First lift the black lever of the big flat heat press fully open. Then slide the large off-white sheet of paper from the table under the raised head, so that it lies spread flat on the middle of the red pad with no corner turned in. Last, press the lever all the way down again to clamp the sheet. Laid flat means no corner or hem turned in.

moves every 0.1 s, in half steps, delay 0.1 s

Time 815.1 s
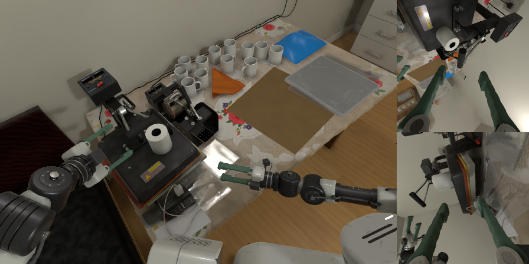C553 R498716359406514532510599488070e638680306 L424636349516555582451432555080e381635236

done
